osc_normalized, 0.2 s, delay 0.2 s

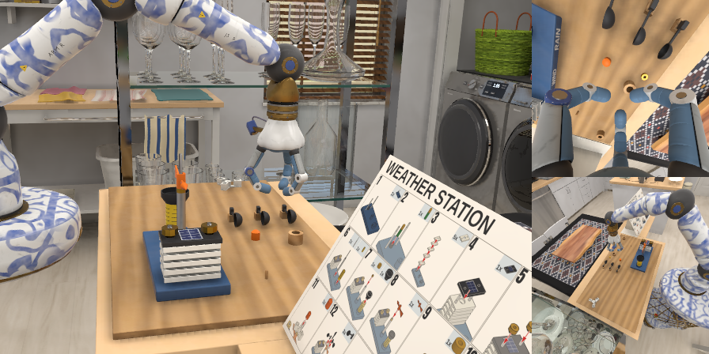R 610 -58 995, -1 0 -100, 100 -9 -1, 30, tips 0 -23 133, 20 12 133, -20 12 133. Base. Camera 281 -1132 1336, 26 93 -27, 96 -26 3

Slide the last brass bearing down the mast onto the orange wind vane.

[0.083, 0.030, -0.159, -0.004, 0.000, -0.011, 0.57, 0.000, 0.000, 0.000, 0.000, 0.000, 0.000, 0.000, 0.000, 0.000, 0.000, 0.000, 0.000]
